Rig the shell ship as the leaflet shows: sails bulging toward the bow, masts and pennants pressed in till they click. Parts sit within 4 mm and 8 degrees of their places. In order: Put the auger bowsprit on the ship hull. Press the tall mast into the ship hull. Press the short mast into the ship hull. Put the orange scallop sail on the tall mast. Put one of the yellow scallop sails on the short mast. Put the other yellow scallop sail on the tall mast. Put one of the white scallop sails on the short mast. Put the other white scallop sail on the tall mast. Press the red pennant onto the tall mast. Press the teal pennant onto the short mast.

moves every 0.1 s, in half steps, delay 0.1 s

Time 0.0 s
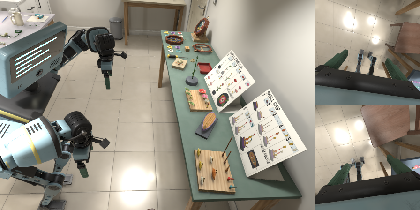C541 R445676357501600500509500400110e384621309 L448652462500600500510500400110e404624519

hold
R500496500 L500496500
R500486500e496484502 L499484499e511506500
R499472499e494468503 L499470499e518504498
R499460501e493456505 L499462499e514492497
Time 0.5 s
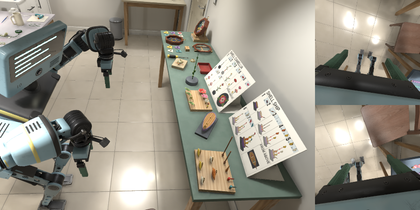C541 R445673357501600500509500400110e383617310 L448648462500600500510500400110e406624518

R499452501e495454506 L499454501e510482493
R500446500e492452506 L499446501501500499500e505474488
R500452500e493456505 L500452500e500468492
R500458500500500497500e494458503 L499460499e497464494
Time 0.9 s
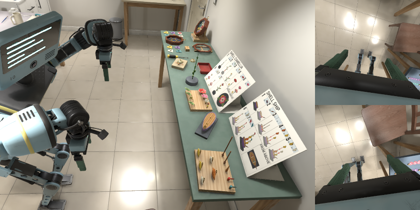C541 R445662357501600500509500400110e382607311 L447637462501600501510500400110e407619516

R500460500e494458503 L500460500e494460497
R500456500500500500500e496456504 L500454500e494456495
R500456500e497456506 L500456500e494456495
R500458500e496456504 L501460499e493458496
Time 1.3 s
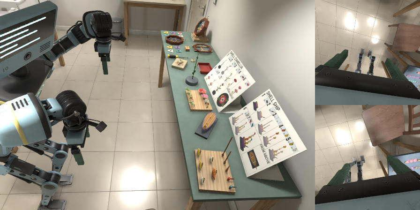C541 R445652357502600500509500400110e381598312 L447628462501600501510501400110e406609515

R500460500e496456504 L500458500e493458496
R500458500e497456503 L500458500e493458496
R500460500e497456503 L500460500e494460497
R501460499e499454504 L503460500e494458497
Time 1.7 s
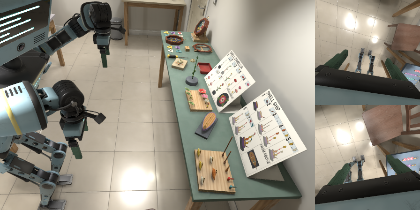C541 R445643357502600500509500400110e380588313 L447618462501600501510501400110e404600514

R501466499e499454504 L503466500e494460497
R503476500e502462504 L503478500e496468502
R501494501500500503500 L503494500499500501500
L501502501
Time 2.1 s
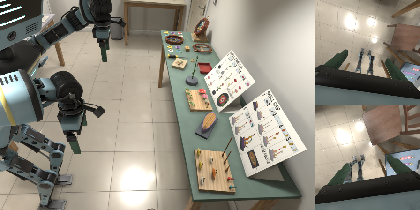C541 R445638357501600500509500400110e381580314 L448613462501600500510500400110e403594514

R500500500500500500500
hold
hold
hold
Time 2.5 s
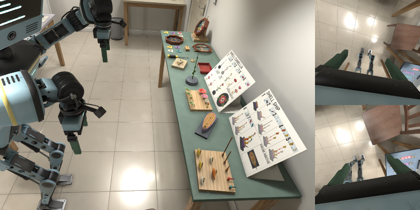C541 R445638357501600500509500400110e381581314 L448614462500600500510500400110e404594514

B502500501
B508501502
B516503503
B523504505
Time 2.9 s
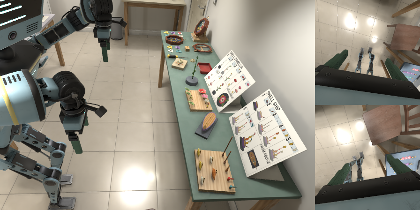C541 R448638358501600500510500400110e384581315 L450613463501600500510500401110e406594515

B530506507
B537507509
B543508510
B548508511
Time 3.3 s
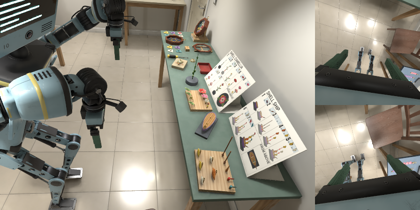C541 R465638366501600500512500401110e402581321 L465614471501600500513500401110e419594522

B553509512
B558511514
B562512515
B565512515
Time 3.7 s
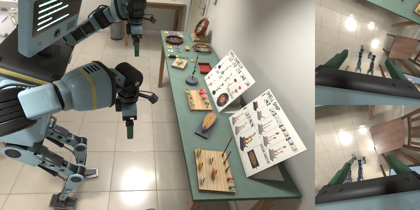C541 R492638379501600500517500401110e431581331 L487614484500600500517500401110e440594533

B567512515
B569513516
B570513517
B570513517
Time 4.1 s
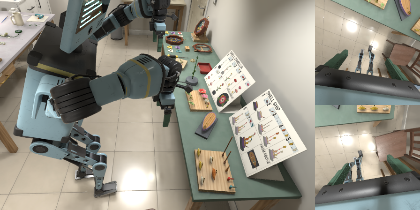C541 R524638396501600500521500402110e465581346 L514614500500600500522500402110e464594547

B569513516
R499500499 B568513516
B566512515
B564512515
